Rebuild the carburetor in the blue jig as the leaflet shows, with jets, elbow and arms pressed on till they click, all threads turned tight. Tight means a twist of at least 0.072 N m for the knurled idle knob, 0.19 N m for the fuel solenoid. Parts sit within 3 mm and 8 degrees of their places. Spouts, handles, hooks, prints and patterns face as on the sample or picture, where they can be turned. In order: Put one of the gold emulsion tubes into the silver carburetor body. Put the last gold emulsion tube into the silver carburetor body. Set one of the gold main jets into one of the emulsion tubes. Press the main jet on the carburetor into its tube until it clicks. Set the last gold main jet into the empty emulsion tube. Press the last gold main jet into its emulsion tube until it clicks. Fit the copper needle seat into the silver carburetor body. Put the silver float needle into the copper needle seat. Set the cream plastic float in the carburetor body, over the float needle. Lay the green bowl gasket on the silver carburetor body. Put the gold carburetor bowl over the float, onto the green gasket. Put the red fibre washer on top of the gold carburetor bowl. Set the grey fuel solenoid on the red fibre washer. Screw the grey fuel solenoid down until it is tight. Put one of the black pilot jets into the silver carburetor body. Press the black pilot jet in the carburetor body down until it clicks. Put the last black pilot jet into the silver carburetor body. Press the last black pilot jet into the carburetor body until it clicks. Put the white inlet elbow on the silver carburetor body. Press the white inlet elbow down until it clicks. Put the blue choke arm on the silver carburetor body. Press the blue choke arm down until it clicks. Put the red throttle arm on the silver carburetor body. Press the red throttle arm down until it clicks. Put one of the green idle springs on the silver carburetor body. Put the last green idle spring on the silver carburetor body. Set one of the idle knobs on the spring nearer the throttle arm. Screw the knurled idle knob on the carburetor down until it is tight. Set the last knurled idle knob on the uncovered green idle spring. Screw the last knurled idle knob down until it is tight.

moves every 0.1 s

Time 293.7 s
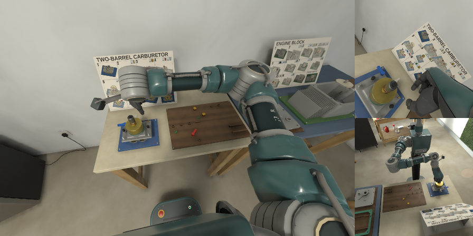C552 R464594333506600505446499584012t515528624i516566626m506544575r490540566l479539560e556552324 E490552

R546525494500483499500
R547525494500483500500
R548525494499483500500
R547524494499483500500e560507463
R547524494500483499500e554503460
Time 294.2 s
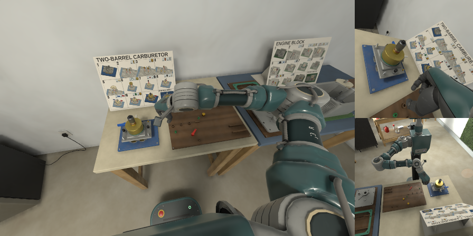C552 R489608330504600506422500563011t515528624i516566626m506544575r490540566l479539560e589560310 E490552

R547524494500483499500e550500457
R547525494500483500500
R546524495500483500500
R540523495500483499500
R532521496500483499500
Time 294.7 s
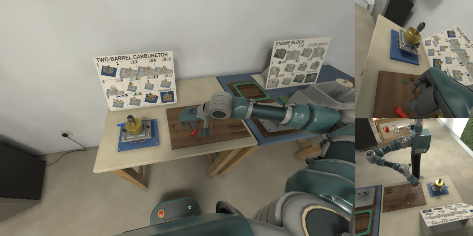C552 R514620328502600507407500536011t515528624i516566626m506544575r490540566l479539560e611560288 E490552

R521516498500485499500
R512513498500488500500
R504508498
R501504499500498499500
hold
